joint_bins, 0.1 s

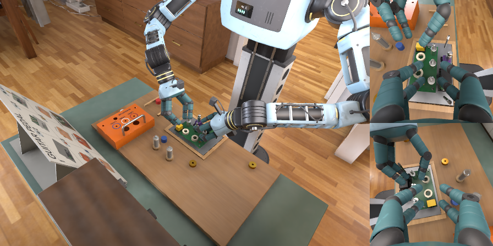R joints 30 38 -53 107 67 -60 56, 433 -23 99, 11 63 -77, 98 -17 0, 31, tips 19 -24 131, 19 23 131, -19 23 132, -19 -23 131. L joints 27 47 -57 109 77 -50 44, 394 47 72, 6 -69 -72, -100 -8 0, 31, tips 19 24 131, 19 -23 131, -19 -20 131, -19 21 131. Torso joints 706. Base. Camera 875 367 665, -54 -46 -71, -68 73 5

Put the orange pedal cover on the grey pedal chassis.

128 128 128 128 128 128 128 73 128 129 128 128 128 128 128 128 128 128 128 128 128 128 128 128 128 128 128 69 128 127 128 128 129 128 128 129 128 128 128 128 128 128 128 128
